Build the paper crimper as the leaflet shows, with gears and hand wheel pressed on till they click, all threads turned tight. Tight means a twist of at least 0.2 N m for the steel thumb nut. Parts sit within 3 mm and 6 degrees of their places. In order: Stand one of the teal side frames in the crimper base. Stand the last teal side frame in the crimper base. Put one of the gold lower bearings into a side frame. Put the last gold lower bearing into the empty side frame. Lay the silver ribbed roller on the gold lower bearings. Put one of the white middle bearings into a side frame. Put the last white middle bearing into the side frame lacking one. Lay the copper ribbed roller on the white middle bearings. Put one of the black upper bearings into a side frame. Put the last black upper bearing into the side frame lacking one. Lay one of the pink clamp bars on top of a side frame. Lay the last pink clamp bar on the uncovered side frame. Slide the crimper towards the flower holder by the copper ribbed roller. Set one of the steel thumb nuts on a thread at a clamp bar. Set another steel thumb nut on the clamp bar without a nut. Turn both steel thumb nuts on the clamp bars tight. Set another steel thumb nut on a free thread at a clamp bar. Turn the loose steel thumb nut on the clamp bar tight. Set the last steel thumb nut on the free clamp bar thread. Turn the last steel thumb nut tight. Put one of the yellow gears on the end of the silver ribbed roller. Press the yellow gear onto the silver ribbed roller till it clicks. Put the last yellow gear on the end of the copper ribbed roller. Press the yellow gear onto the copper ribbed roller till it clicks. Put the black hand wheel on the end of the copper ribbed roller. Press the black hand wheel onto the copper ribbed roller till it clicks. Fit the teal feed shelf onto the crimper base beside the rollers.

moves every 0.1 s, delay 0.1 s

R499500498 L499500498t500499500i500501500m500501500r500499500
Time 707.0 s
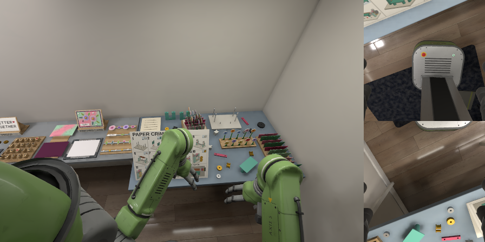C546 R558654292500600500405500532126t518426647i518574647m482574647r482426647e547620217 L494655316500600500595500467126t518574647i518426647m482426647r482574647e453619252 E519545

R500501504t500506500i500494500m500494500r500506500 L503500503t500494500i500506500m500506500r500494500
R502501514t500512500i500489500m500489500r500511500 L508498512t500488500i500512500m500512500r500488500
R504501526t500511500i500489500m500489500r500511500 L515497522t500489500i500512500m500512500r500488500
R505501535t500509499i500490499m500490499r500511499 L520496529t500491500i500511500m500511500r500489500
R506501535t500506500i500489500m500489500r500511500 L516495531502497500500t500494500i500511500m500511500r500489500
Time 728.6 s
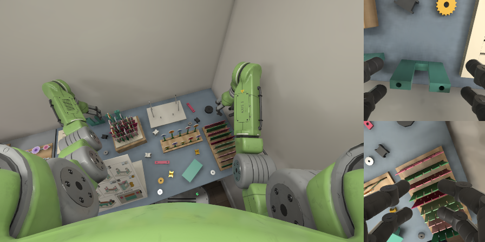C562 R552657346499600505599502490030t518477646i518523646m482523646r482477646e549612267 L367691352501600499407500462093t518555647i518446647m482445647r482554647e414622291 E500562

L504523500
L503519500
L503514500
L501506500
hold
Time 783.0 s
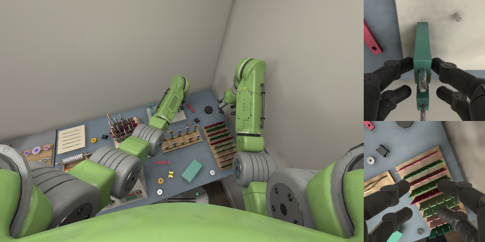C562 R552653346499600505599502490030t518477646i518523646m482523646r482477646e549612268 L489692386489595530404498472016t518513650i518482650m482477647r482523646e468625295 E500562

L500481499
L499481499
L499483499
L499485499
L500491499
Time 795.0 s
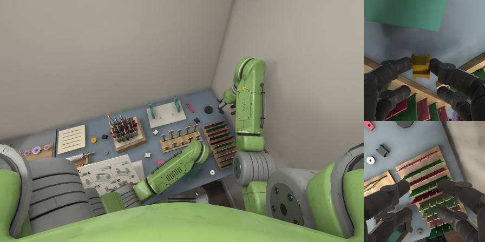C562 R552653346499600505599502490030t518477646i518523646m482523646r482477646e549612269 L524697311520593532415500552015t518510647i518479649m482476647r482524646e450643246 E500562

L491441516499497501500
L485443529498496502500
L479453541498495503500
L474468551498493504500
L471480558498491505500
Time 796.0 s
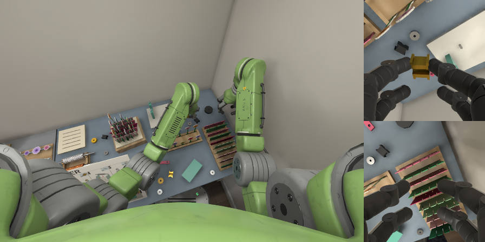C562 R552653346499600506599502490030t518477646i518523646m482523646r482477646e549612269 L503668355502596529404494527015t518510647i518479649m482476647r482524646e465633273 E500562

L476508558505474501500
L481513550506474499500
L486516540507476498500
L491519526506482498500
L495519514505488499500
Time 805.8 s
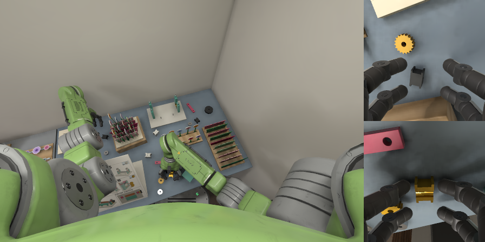C562 R484708279496593463599500490024t518481646i518521646m482523646r482477646e542637251 L375696340500598479501521598040t518528647i518472647m482472647r482528647e418616291 E500562

Rt500506501i500500502
Ri501501501
Ri501502501
Ri502502502
Rt500503499i502503502
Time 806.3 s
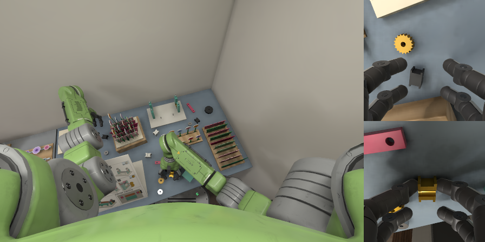C562 R483708279496593463599500490018t518487648i518521648m482523646r482477646e542637251 L375697340500598479501521598040t518528647i518472647m482472647r482528647e418616291 E500562

Ri502504502
Ri502506502
Ri502507502
Ri502509502
Ri502510502
Ri502511502
R504502498i502511502
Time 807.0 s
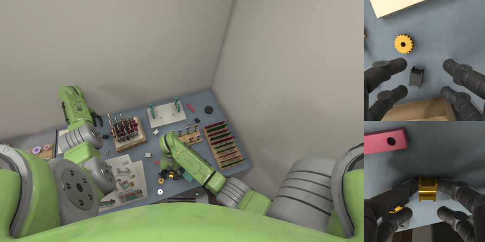C562 R483708279496593463599500490018t518488648i518522649m482523646r482477646e542637251 L375697340500598479501521598040t518528647i518472647m482472647r482528647e418616291 E500562

R504501498i502512502
Rt500501500i503511503
Rt500504499i500490499
hold
hold
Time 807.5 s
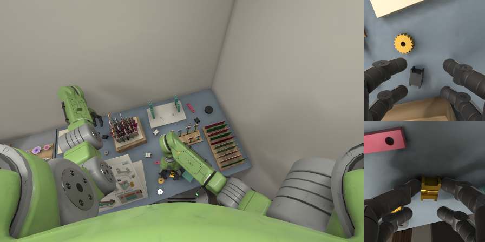C562 R484707279497593463599500490019t518490647i518525650m482523646r482477646e542637251 L375696340500598479501521598040t518528647i518472647m482472647r482528647e418616291 E500562

Ri500491498
Ri500492499
Rt500498500i500488497
Rt500494500i500483496
Rt500490499
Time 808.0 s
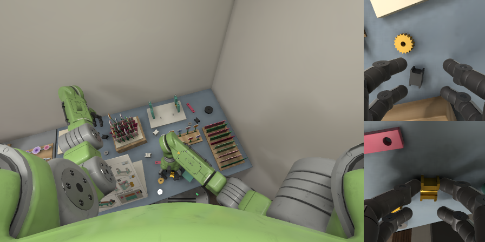C562 R484708279497593463599499490018t518487648i518520649m482523646r482477646e542637251 L375696340500598479501521598040t518528647i518472647m482472647r482528647e418616291 E500562

Rt500491498
Rt500496498i500489497
Rt500504499i500490497
Rt500512499i500492497
Rt500513499
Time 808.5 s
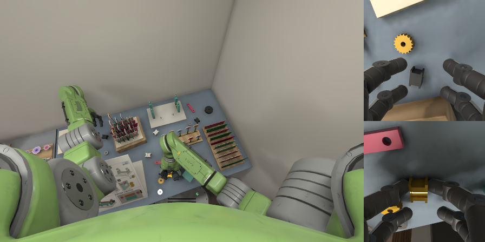C562 R484708279496593463599500490017t518477647i518511647m482523646r482477646e542637251 L375696340500598479501521598040t518528647i518472647m482472647r482528647e418616291 E500562

hold
Rt500508498i500489496
hold
hold
R501491499
R501481500500501500500
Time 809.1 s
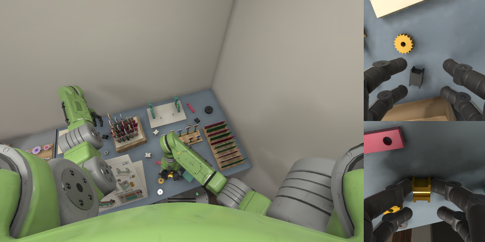C562 R484707279496593463599500490016t518481648i518513648m482523646r482477646e543636250 L375696340500598479501521598040t518528647i518472647m482472647r482528647e418616291 E500562

R501474504501508499500
R503472510502517496500
R505468522503529495500
R507464532503539495500
R508462538502545495500
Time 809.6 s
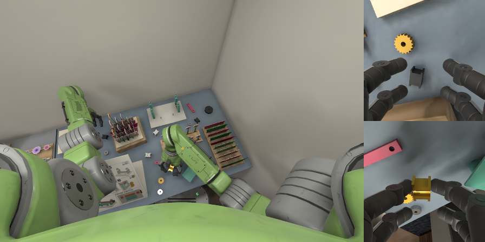C562 R485691288488595470587496452016t518481648i518513648m482523646r482477646e544634249 L375696340500598479501521598040t518528647i518472647m482472647r482528647e418616291 E500562

R508463540500547496500
R507465542500547496500
R508469542499547496500
R507473543498547497500
R507476544498547497500
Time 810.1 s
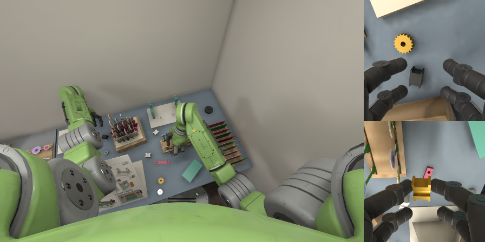C562 R488675309475596484527491404016t518481648i518513648m482523646r482477646e543633253 L375696340500598479501521598040t518528647i518472647m482472647r482528647e418616291 E500562

R507481545499547496500
R508485546500548496500
R508491548502548496500
R509496549503547496500
R510503550505547496500
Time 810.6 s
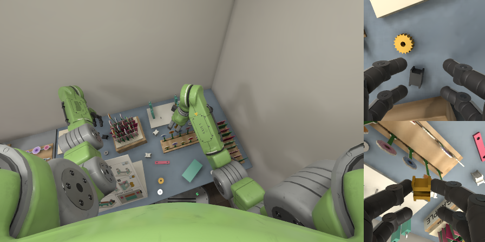C562 R493667337478597508437492423016t518481648i518513648m482523646r482477646e538633267 L375696340500598479501521598040t518528647i518472647m482472647r482528647e418616291 E500562

R510510551507546496500
R510516548509542496500
R511519543510537497500
R510520534510529498500
R508518526509522500500
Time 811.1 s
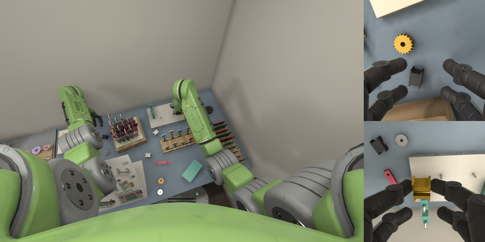C562 R498675362498595531402503483016t518481648i518513648m482523646r482477646e533634275 L375697339500598479501521598040t518528647i518472647m482472647r482528647e418617290 E500562

R506513516507516501500
R504509508504511501500
R502504502
R501501500501501500500
R501500498501500500500
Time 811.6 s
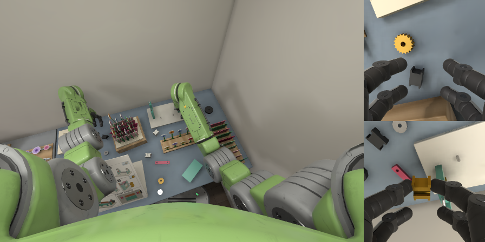C562 R500679368503593536400503500016t518481648i518513648m482523646r482477646e532635277 L375696339500598479501521598040t518528647i518472647m482472647r482528647e418617290 E500562

R501500498
R501499499 L501498499
R501493499e499500502 L501493499e498486503
R501485499e500487501 L501485498e498478503
R501478499e500476501 L501478498e499475502
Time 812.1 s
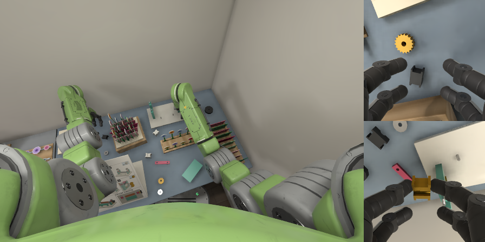C562 R500678368503593537400503500016t518481648i518513648m482523646r482477646e532635276 L375695339500598479501521598040t518528647i518472647m482472647r482528647e418614290 E500562

R501476498e500473501 L501476499e499475502
R501479498e500477501 L502478499e499478502
R501485499e500485501 L501484499e499485502
Re500494501 L501493499e499494501
Le499499501
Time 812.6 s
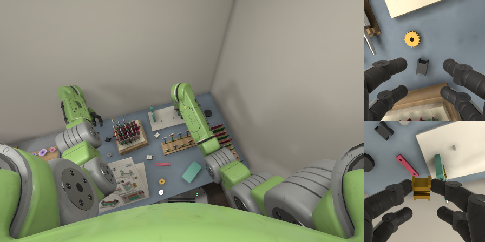C562 R500679368503593537400503500016t518481648i518513648m482523646r482477646e532635276 L375696340500598479501521598040t518528647i518472647m482472647r482528647e418614291 E500562

hold
hold
hold
R501499498 B500500502
B501500512
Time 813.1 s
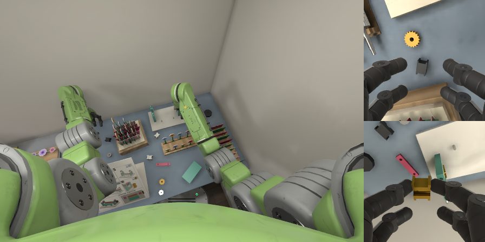C562 R500679368503593537400503500016t518481648i518513648m482523646r482477646e532635276 L375696339500598479501521598040t518528647i518472647m482472647r482528647e418614291 E500562

B503500529
B504500547
B505501559
B506501564
B506501563
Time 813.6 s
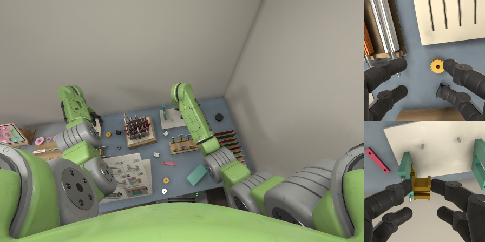C562 R500679368503593537400503500016t518481648i518513648m482523646r482477646e533635275 L375696339500598479501521598040t518528647i518472647m482472647r482528647e419614292 E500562

B505501557
B504501544
B502500527
hold
hold
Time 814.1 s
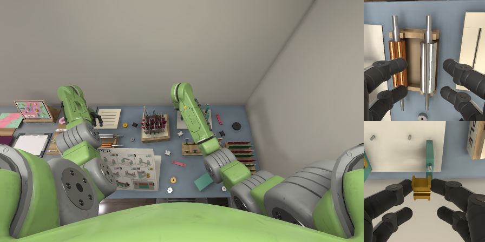C562 R500679368503593537400503500016t518481648i518513648m482523646r482477646e533635276 L376696339500598479501521598040t518528647i518472647m482472647r482528647e418614290 E500562

hold
hold
hold
R500490499
R501482499
